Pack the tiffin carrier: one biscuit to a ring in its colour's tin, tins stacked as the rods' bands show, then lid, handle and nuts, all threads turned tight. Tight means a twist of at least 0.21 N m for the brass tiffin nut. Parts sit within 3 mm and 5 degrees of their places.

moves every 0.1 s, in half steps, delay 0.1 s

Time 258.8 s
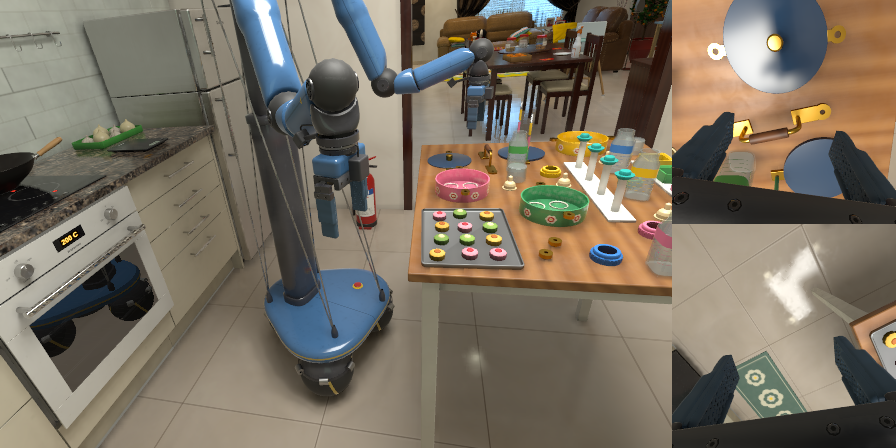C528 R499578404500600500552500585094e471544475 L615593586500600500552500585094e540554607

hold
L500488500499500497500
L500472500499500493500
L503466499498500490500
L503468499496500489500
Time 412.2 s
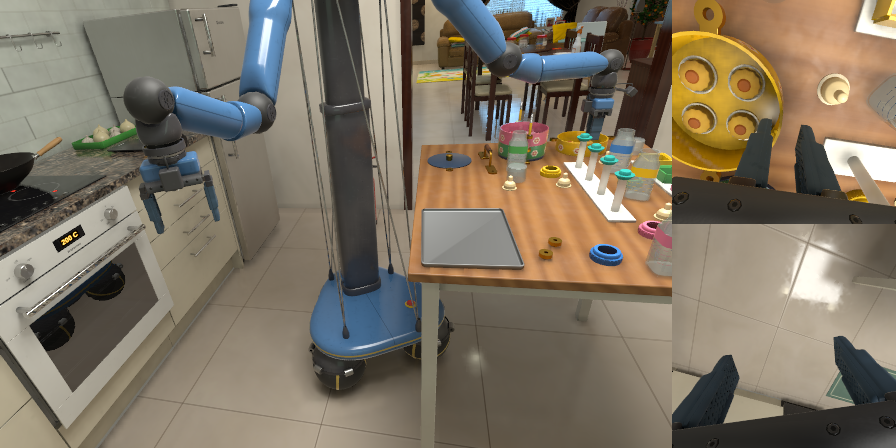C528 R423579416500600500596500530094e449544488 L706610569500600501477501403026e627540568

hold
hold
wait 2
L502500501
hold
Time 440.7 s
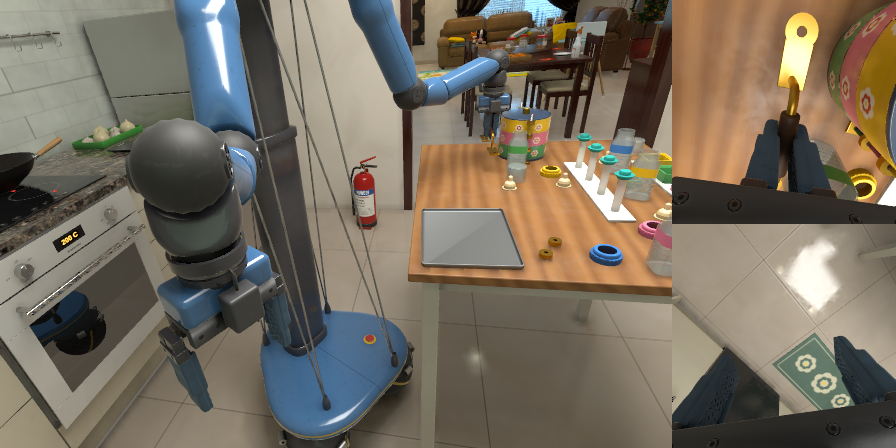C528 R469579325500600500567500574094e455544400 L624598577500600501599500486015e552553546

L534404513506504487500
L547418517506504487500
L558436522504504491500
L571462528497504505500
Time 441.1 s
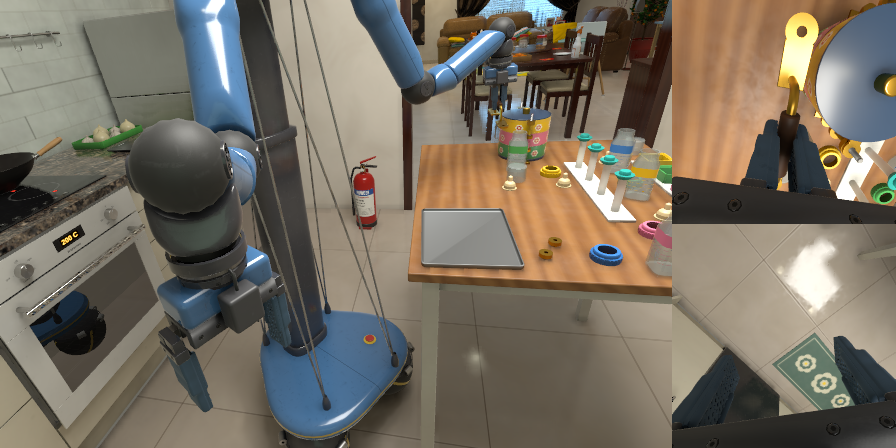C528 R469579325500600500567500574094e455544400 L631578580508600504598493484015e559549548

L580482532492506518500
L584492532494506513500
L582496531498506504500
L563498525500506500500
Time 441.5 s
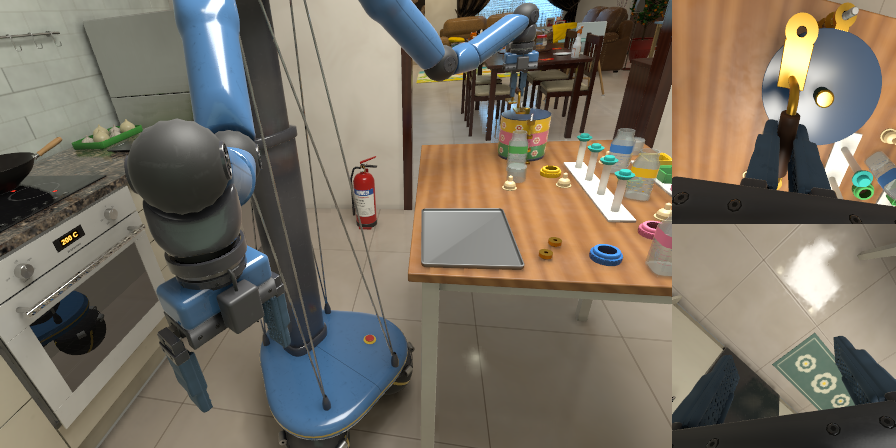C528 R469579325500600500567500574094e455544400 L648572586500600500598500480015e577534556

L541496517
L519496507
hold
hold
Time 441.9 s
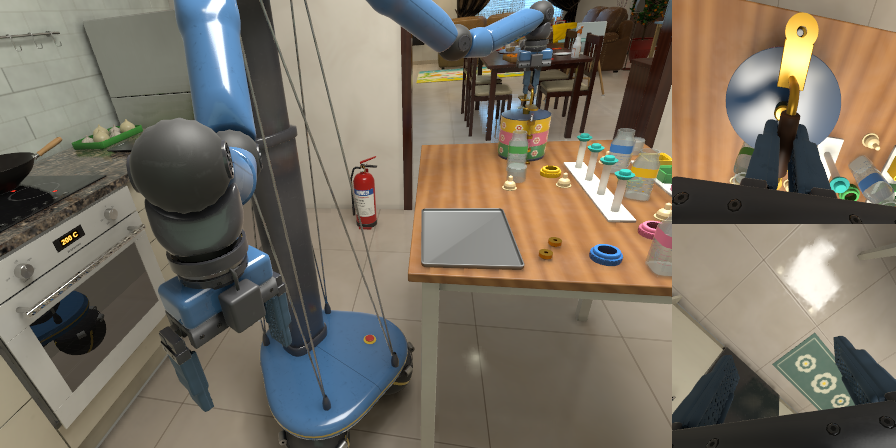C528 R469579325500600500567500574094e455544400 L659572590500600500597500478015e586523559

hold
hold
L499500502
L499504502
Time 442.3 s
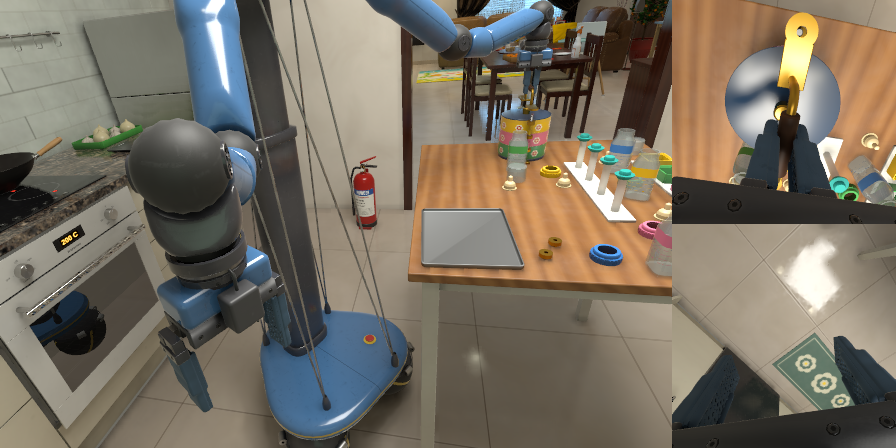C528 R469579325500600500567500574094e455544400 L659572590500600500597500478015e586524559

L497508501
L497512501
L499516502
L500520500
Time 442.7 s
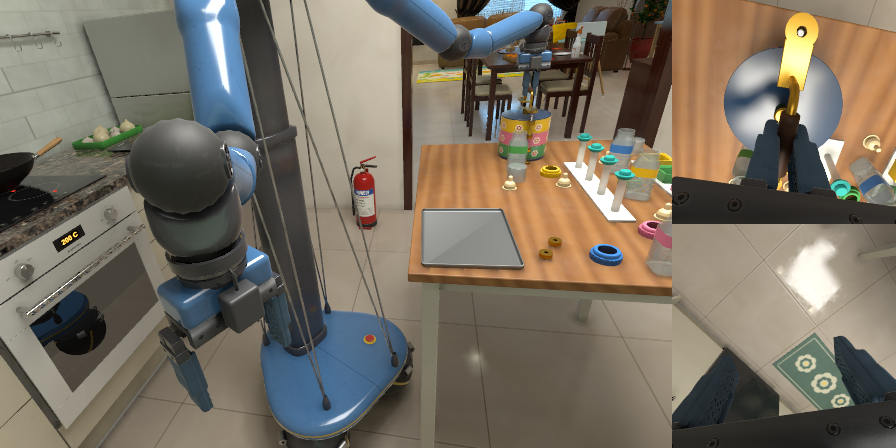C528 R469579325500600500567500574094e455544400 L659574590500600500597500478015e585524559

L500522500
L498522499
L498520499
L500512500501500498500
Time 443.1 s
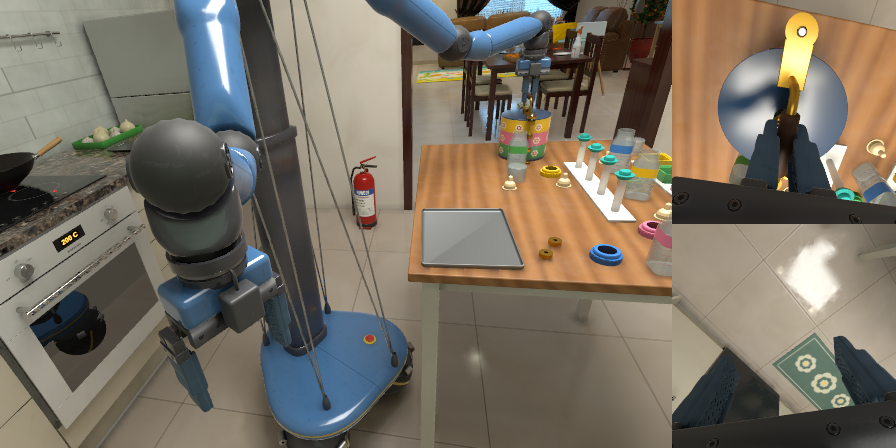C528 R469579325500600500567500574094e455544400 L659579590500600500597500478015e585524559

L500504500
hold
hold
L500502500
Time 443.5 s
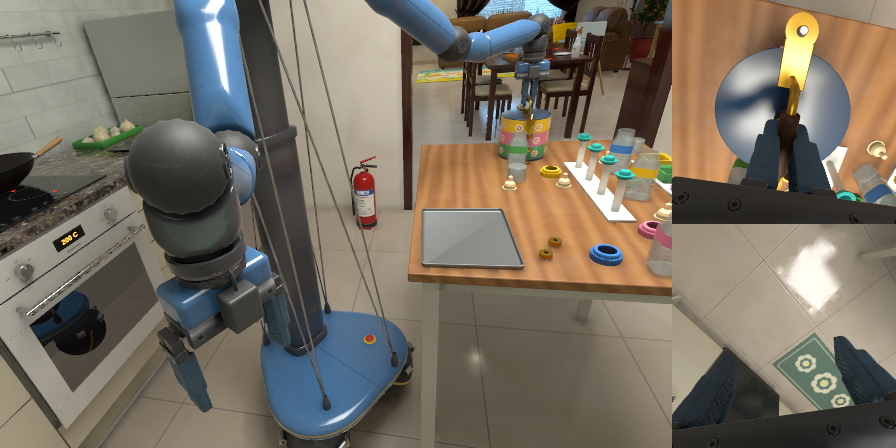C528 R469579325500600500567500574094e455544400 L659581590501600500597499478015e585525559

L500500500500500500500
hold
hold
hold
L500498500
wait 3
L500500500500500500515
hold
hold
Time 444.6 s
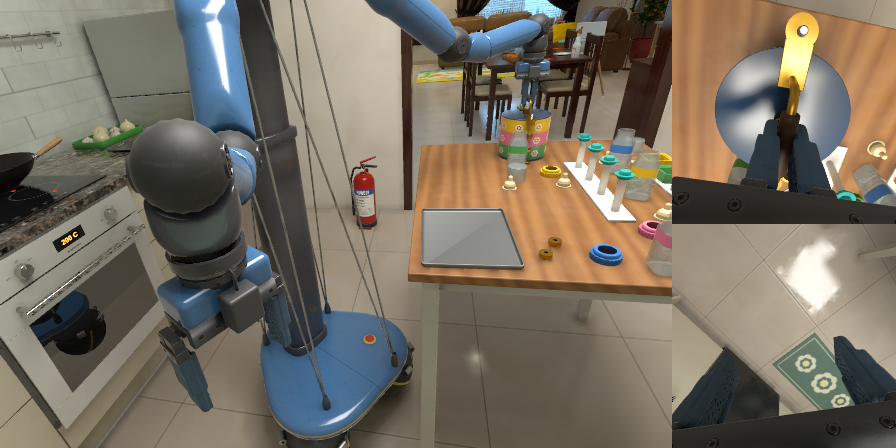C528 R469579325500600500567500574094e455544400 L659581590501600500597499478015e585525559

hold
hold
hold
hold
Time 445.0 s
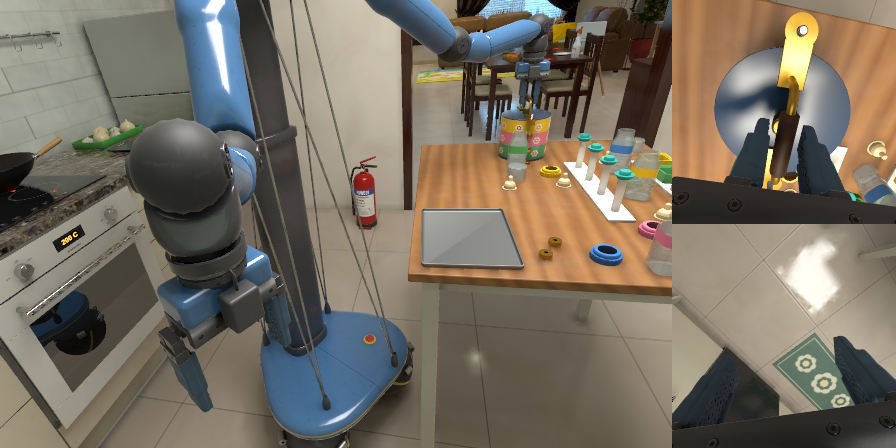C528 R469579325500600500567500574094e455544400 L659581590501600500597499478030e585525559

hold
L499484502502500501500
L500466500
L499458493500498500500
L494460484500492500510
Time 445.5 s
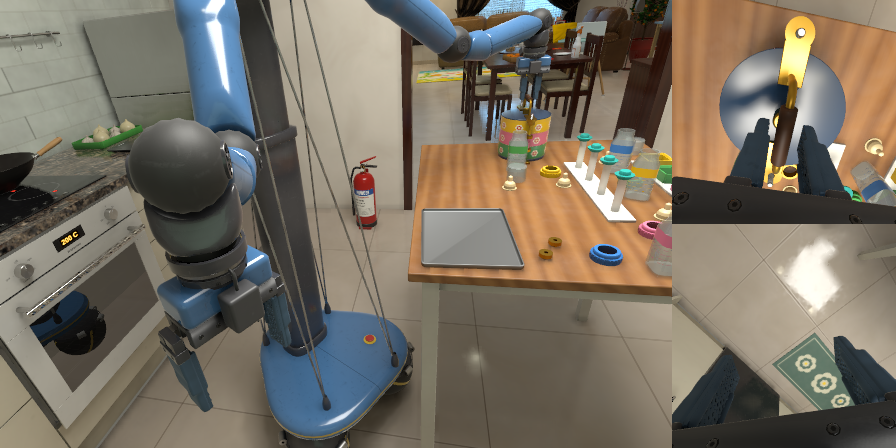C528 R469579325500600500567500574094e455544400 L659576590501600501598500478030e585525559

L489468466500484500500
L485480447500474500500
L482490434499468502500
L481494432500466500500
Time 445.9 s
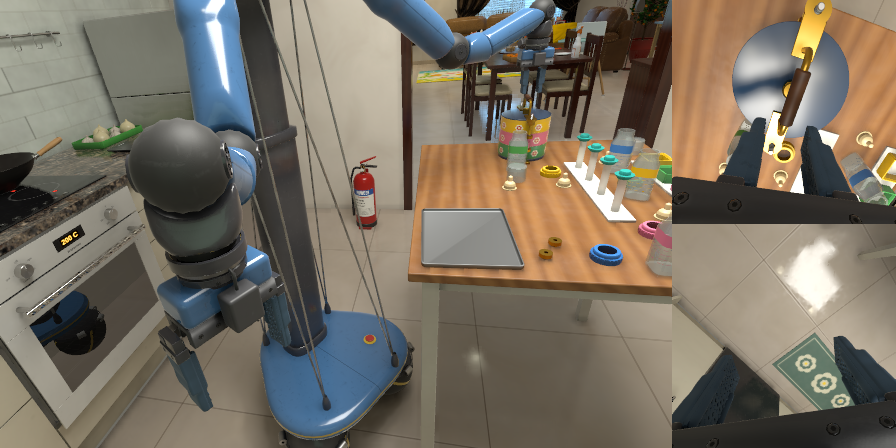C528 R469578325500600500567500574094e455544400 L656570581501600501600499493040e583529555

L482496430501466494500
L483498431501466487500
L483498431500466487500
L483498431498466486500
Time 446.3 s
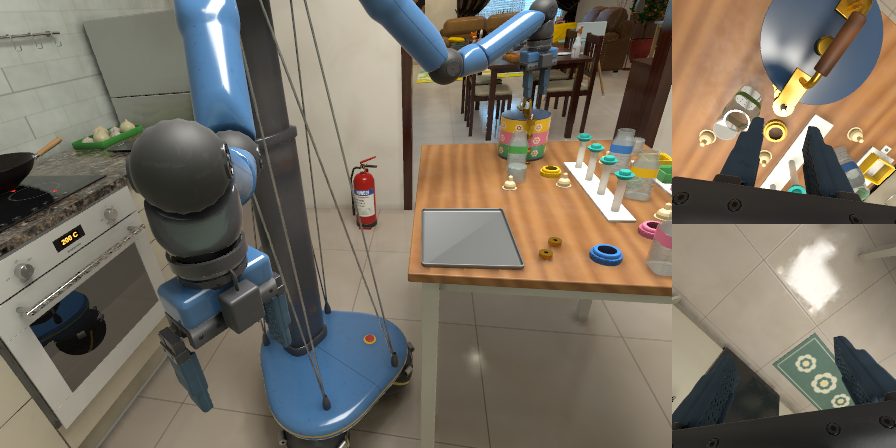C528 R469579325500600500567500574094e455544400 L652569565507600503598493519040e577537547

L483500431497466488500
L482502428496466489500
L484502429493466492500
L483504431492466494500
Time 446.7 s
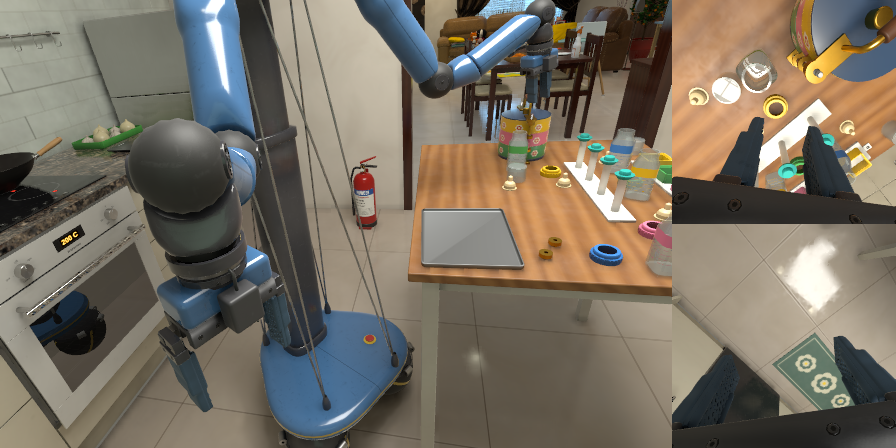C528 R469579325500600500567500574094e455544400 L648569549515599503588485545040e568545539

L481504432491466496500
L481506432491466496500
L481508432490466498500
L481510432489466499500
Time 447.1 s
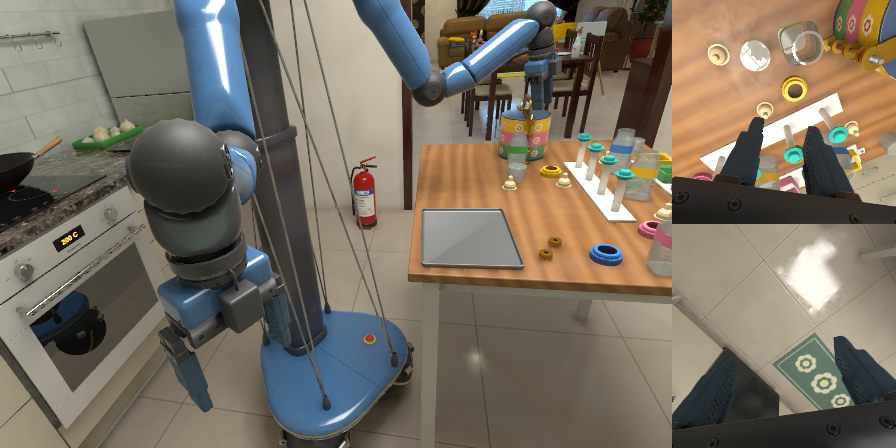C528 R469579325500600500567500574094e455544400 L644570534519598501573485567040e563549533

L481510432490466502500
L481512432490466502500
L481514432489466504500
L481516432491466505500
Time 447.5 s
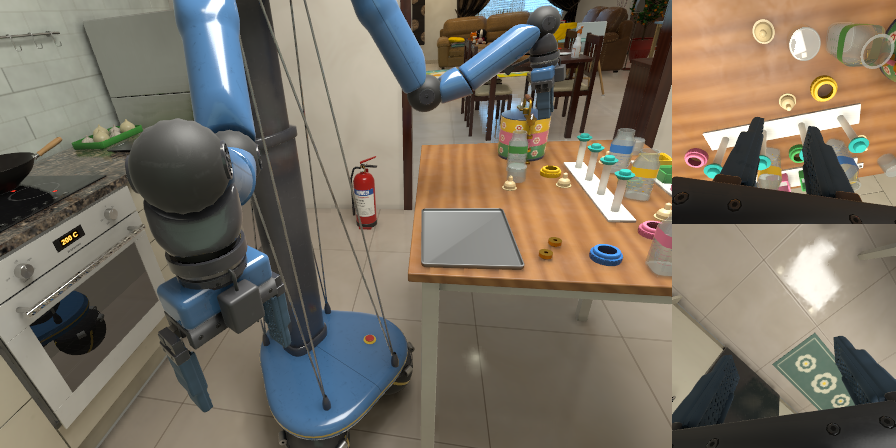C528 R469579325500600500567500574094e455544400 L640573519518598499552491585040e559551527

L480518434492466507500
L480520434492466507500
L479522435494466508500
L477522435495466511500
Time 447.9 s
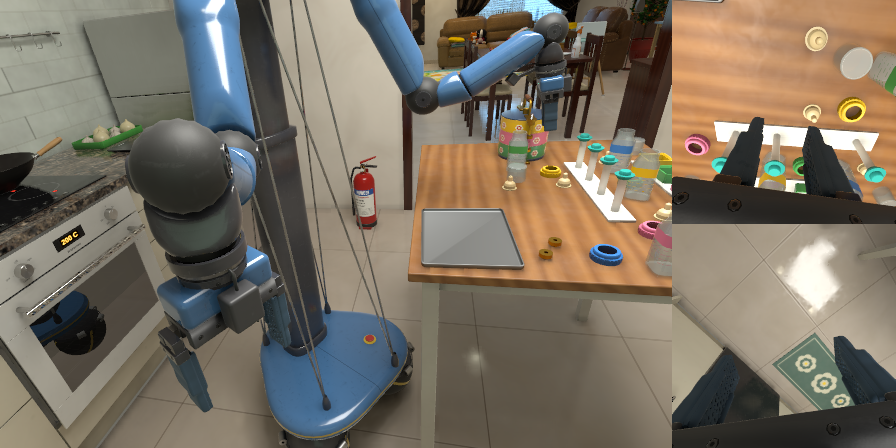C528 R469579325500600500567500574094e455544400 L635577503513599498528499596040e557551523

L479522435497466512500
L479524435499464513500
L478526437500464513500
L480528438501466512500
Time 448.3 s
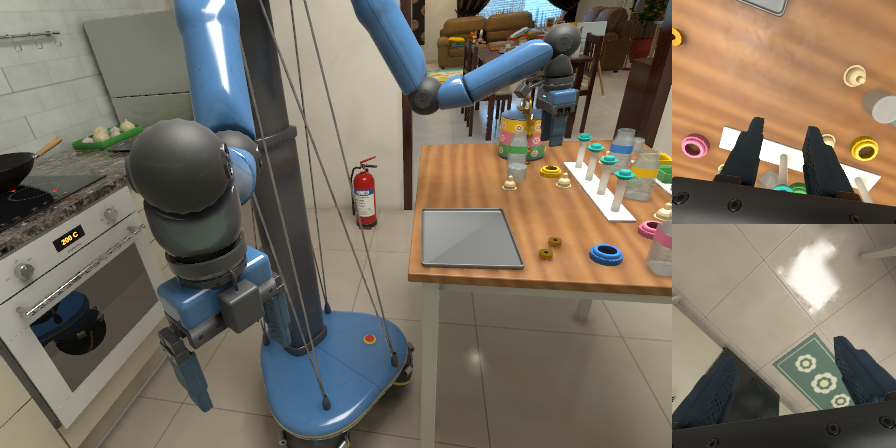C528 R469579325500600500567500574094e455544400 L630583489504600499501501600040e557550517

L480528438501466507500
L481528436501466503500
L481530436500466500500
L481530436498464499500
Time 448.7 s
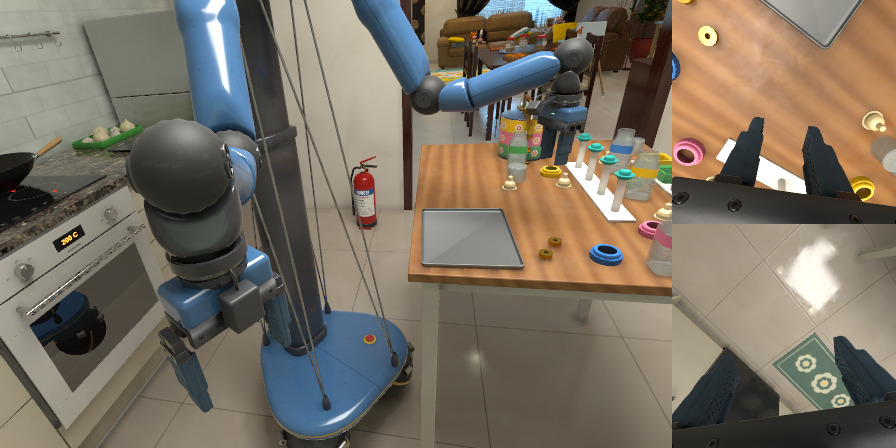C528 R469579325500600500567500574094e455544400 L626589475500600501475499597040e557549511

L483530437498464499500
L483530437500466500500
L483532437500466500500
L483532437498464499500
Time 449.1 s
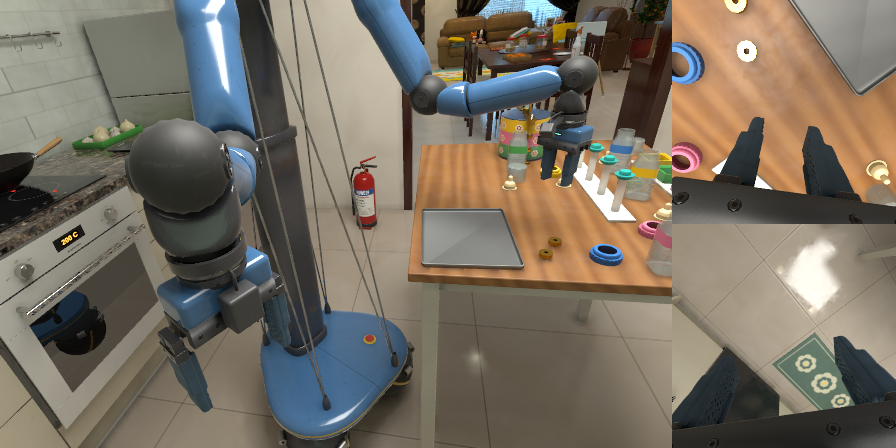C528 R469579325500600500567500574094e455544400 L622597460499600501450499587040e557548506

L481536436498466499500
L481544436498466499500
L485556442500468500500
L487564452500474500500
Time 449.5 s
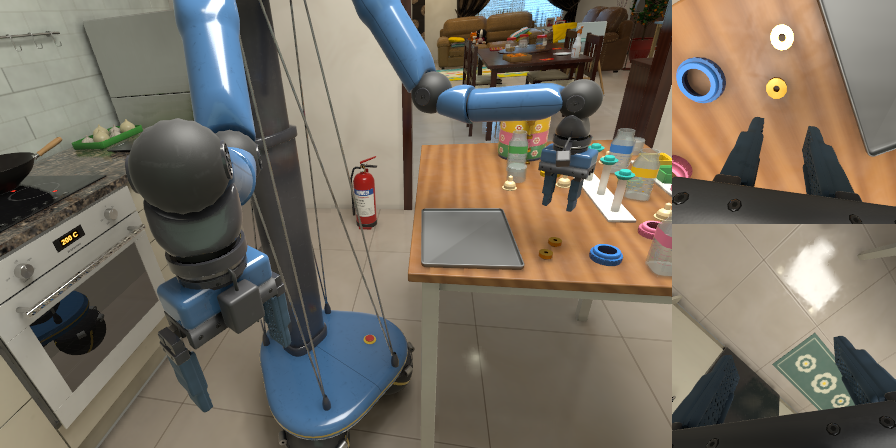C528 R469579325500600500567500574094e455544400 L618606446500600500429500570040e557545499

L491556472498484499500
L496540489498492499500
L500522500
hold
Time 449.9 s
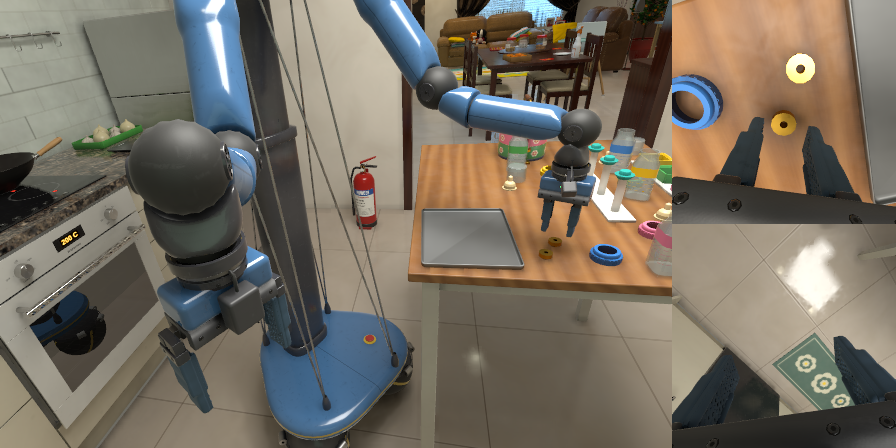C528 R469579325500600500567500574094e455544400 L616617441500600500422499562040e559542494

hold
L500498500
L500502500
L502514501
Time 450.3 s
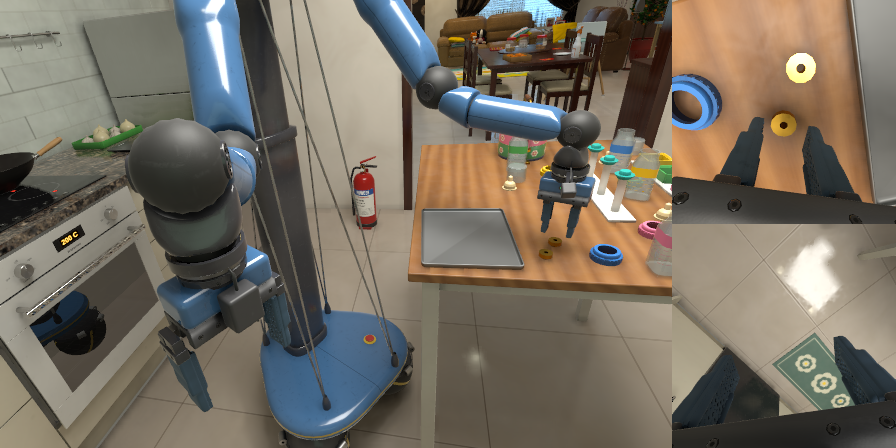C528 R469579325500600500567500574094e455544400 L616617441500600500422500562040e559542494

L501528503
L501532503
L501526503
L500514500
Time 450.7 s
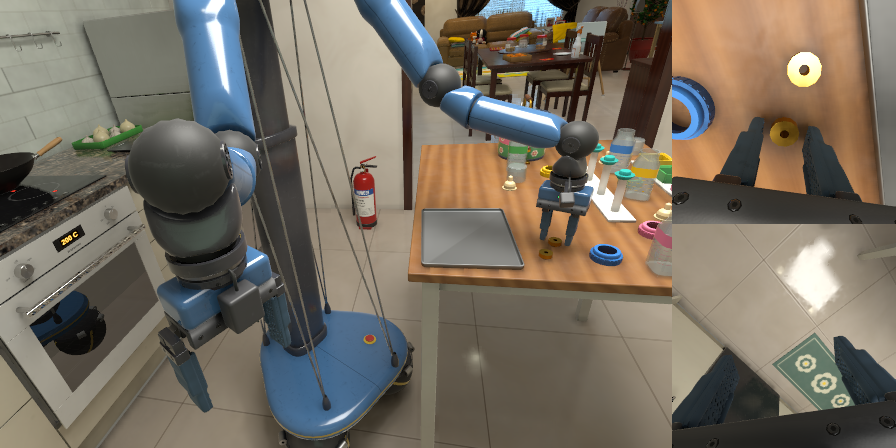C528 R469579325500600500567500574094e455544400 L616623441500600500422500562040e560540493

hold
hold
L500498500500500500480
hold
hold
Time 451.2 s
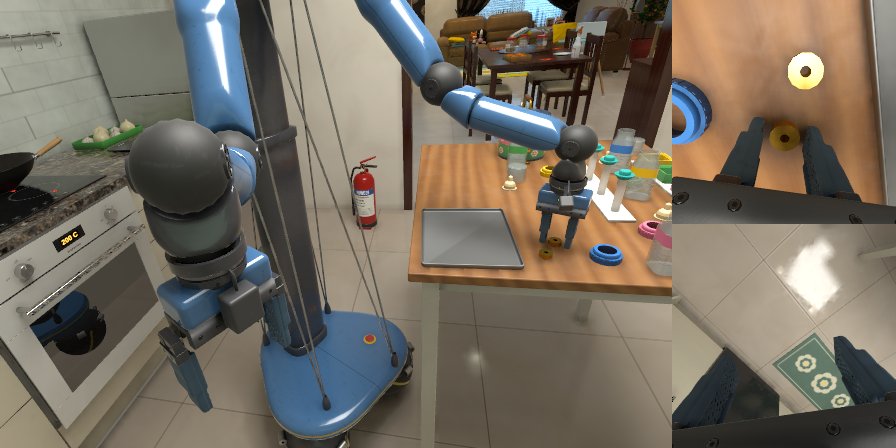C528 R469579325500600500567500574094e455544400 L616624441500600500422500562040e561539492

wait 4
L499500502500500500492
hold
hold
hold
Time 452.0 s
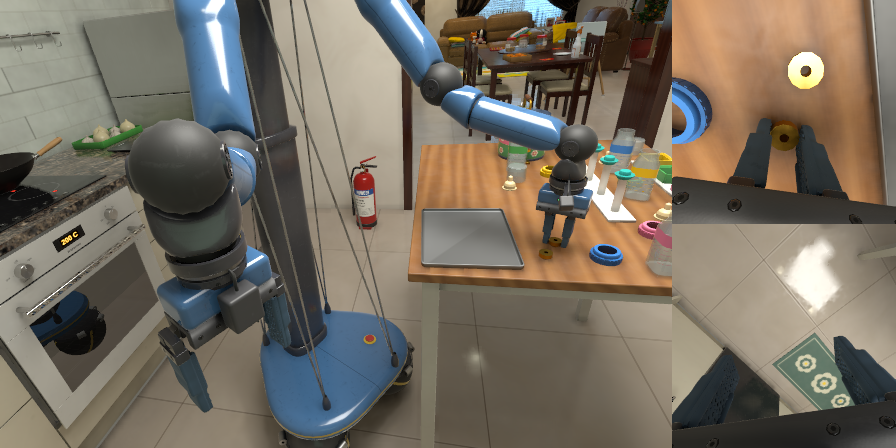C528 R469579325500600500567500574094e455544400 L616624441500600500422500562027e561540492

L500484500
L500464500
L500440500
L497422501
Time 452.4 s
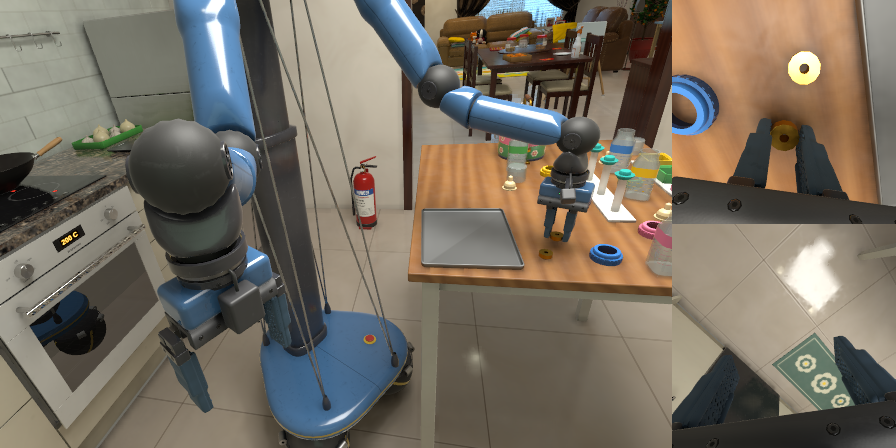C528 R469579325500600500567500574094e455544400 L616619441500600500422500562027e560541493

L500406500499500497500
L500402500497500497500
L501400498495500496500
L500402500495500496500
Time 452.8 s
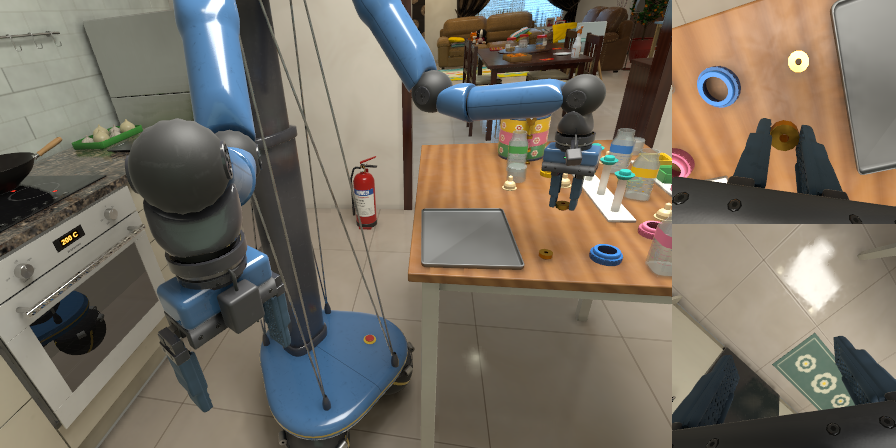C528 R469579325500600500567500574094e455544400 L616598441502600498422503562027e557544496

L502406501497500497500
L503414499497500497500
L501434498
L501456498498500499500
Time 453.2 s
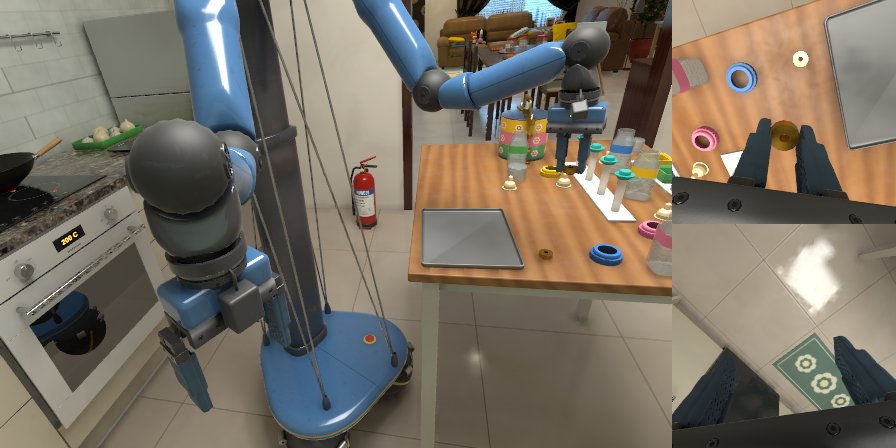C528 R469579325500600500567500574094e455544400 L617578441506600495422508562027e557543496

L501478498
hold
L499500502
hold
B500500501
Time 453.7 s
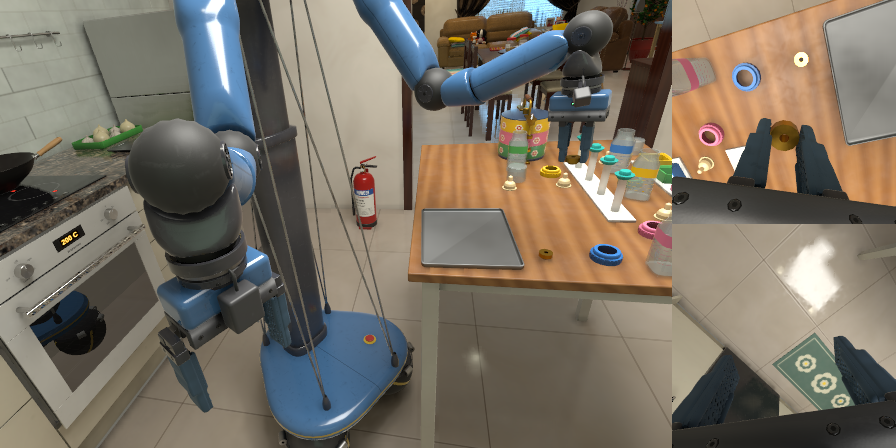C528 R469579325500600500567500574094e455544400 L617574441506600495422508562027e558543495

B499503507
B498508519
B496514533
B494520545
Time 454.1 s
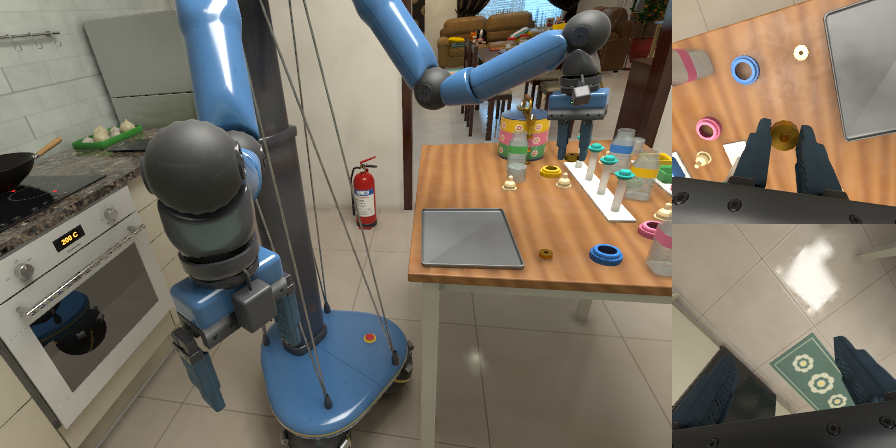C528 R474579326500600500565499576094e459544401 L618574445506600495420508560027e559543499

B492525555
B491528563
B490529569
B490530571
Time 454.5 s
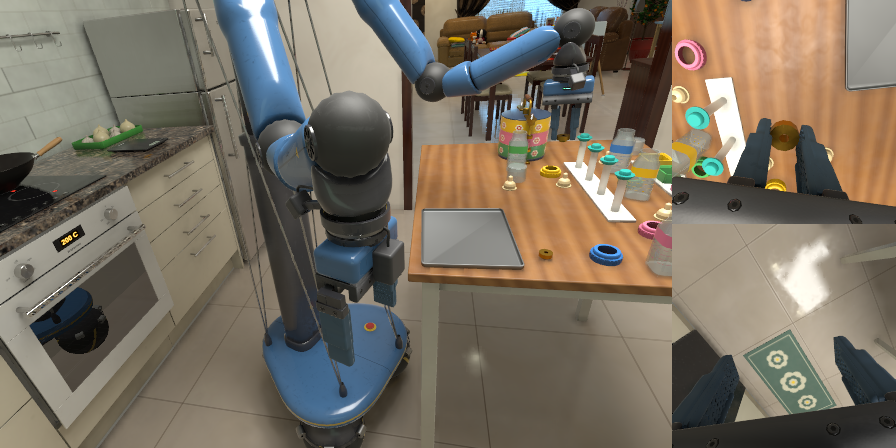C528 R509579340500600500552500585094e480544411 L631575482507600496411508546027e563543524

B490530571
B490529569
L498498499 B491527565
B492524557
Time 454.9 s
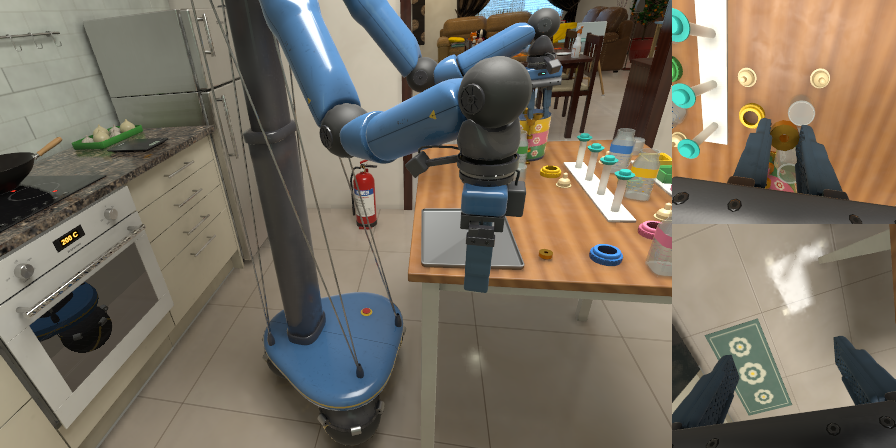C528 R549579367500600500532500595094e506544430 L637575532507600497404508525027e562543558

B494520548
B495515536
B497510523
B499504509
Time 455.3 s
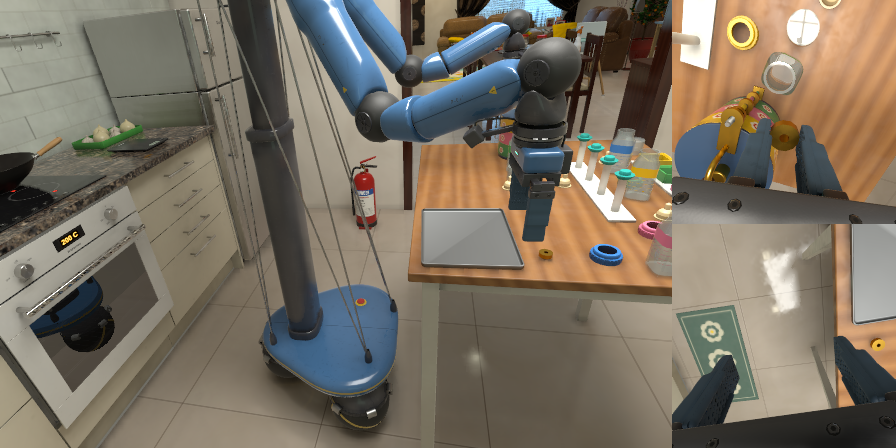C528 R573578391500600500517501598094e520544445 L635575567508600498401508510027e556543580

hold
hold
hold
hold
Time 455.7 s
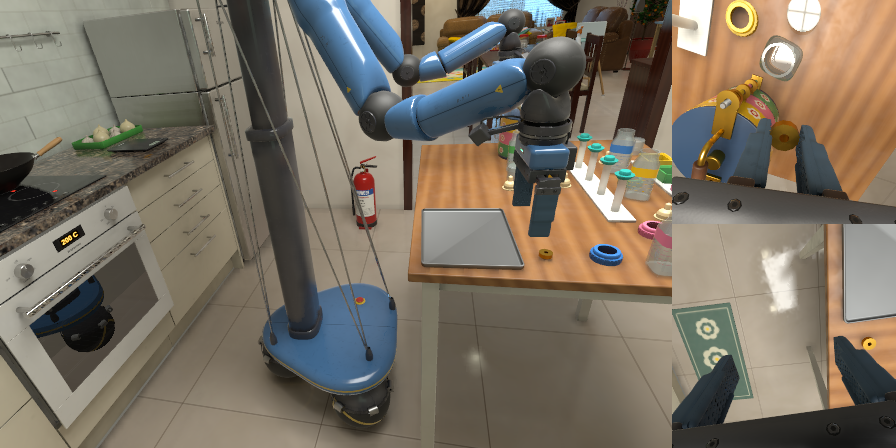C528 R575579392500600500516500599094e522544447 L634574569508600499401508509027e556543583

hold
hold
hold
hold
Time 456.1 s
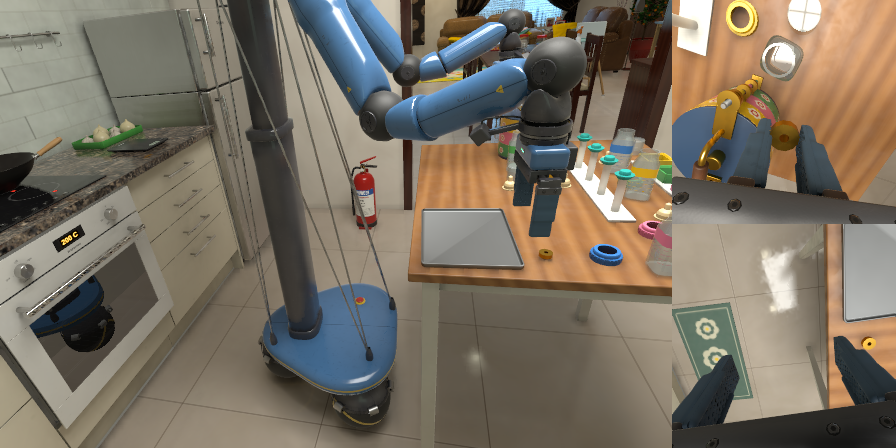C528 R575578393500600500516500599094e522544447 L634575570508600498401508509027e556543583

hold
B501501502
B506503507
B513507515
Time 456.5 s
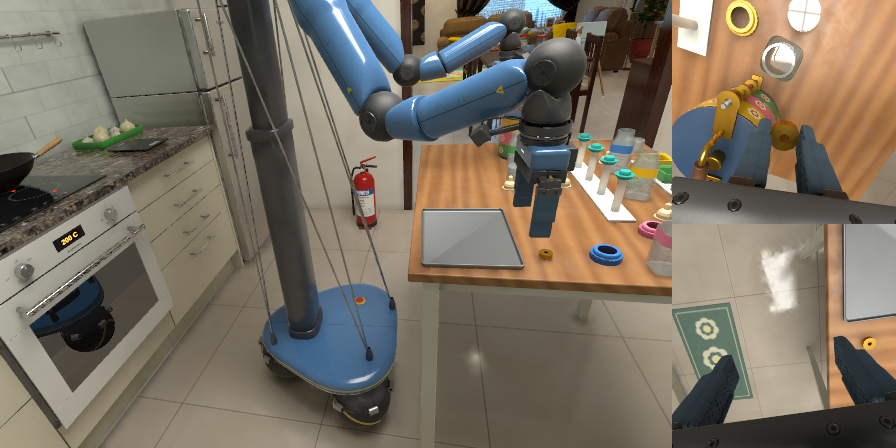C528 R575579392500600500516500599094e522544447 L634574570508600499401508509027e556543583

B519512522
B524515528
B527516531
B528517533
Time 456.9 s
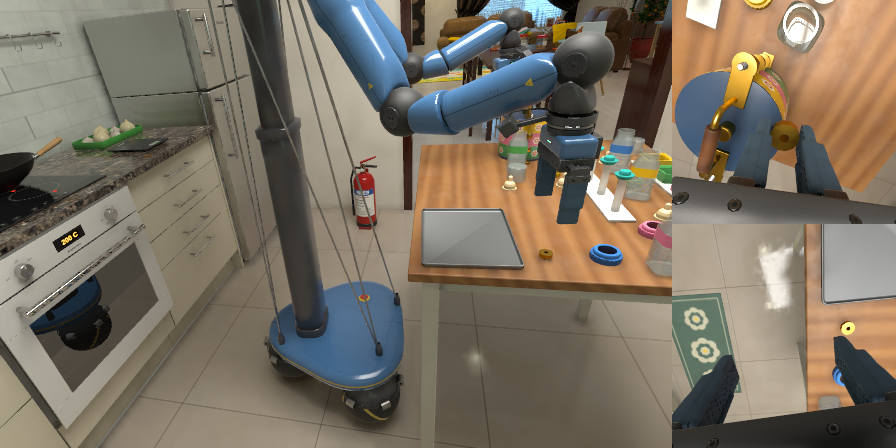C528 R592579402500600500509500600094e536544454 L640574583508600499400508502027e561543591

B527516532
B524514529
B519512523
B514509517
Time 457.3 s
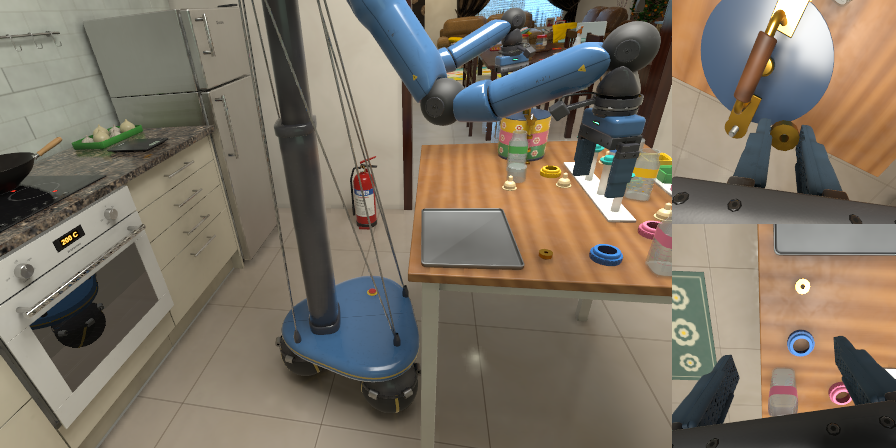C528 R619579421500600500499500600094e557544466 L649575606508600500401508492027e569543605

B507504509
hold
hold
hold
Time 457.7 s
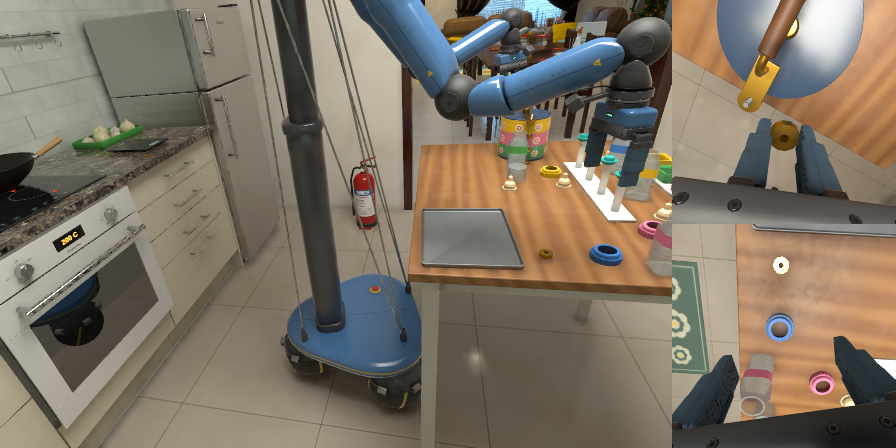C528 R627579428500600500496500600094e564544471 L651575613508600500401508489027e571543610

hold
hold
hold
hold
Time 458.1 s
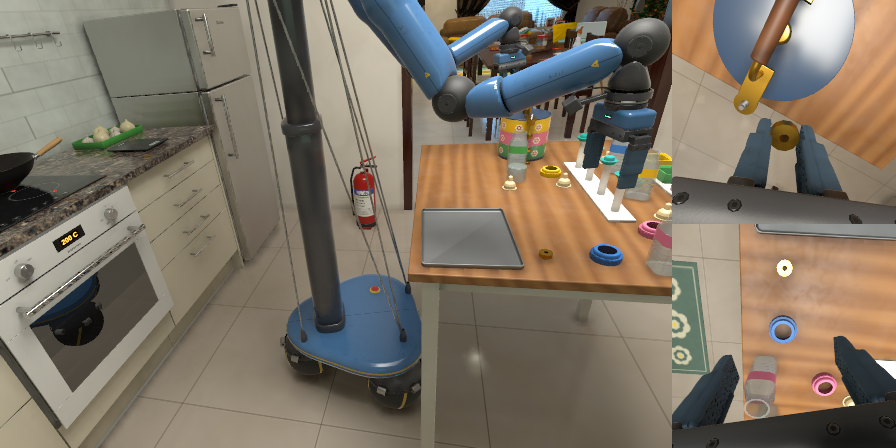C528 R626579426500600500496500600094e564544470 L650574612508600500401508489027e571543610

hold
hold
hold
R496506500499494497460
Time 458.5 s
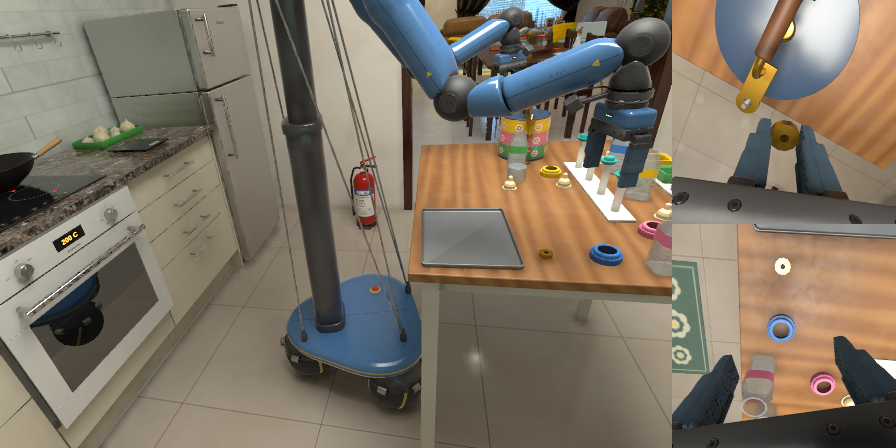C528 R627579427500600500496500600094e564544470 L651575613508600500401508489027e571543610

R493514501497486497460
R486524502498478499460
R480532504501472503500
R476538504503468503460
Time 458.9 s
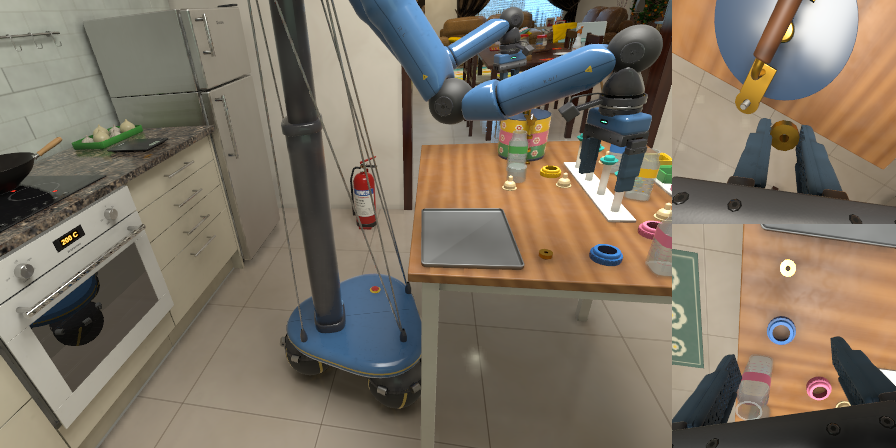C528 R625582427501600499486501599081e561546472 L651575613508600500401508489027e571543610

R475542502502464501473
R475542502500464500500
R476540504500464500500
R476540504500464500500
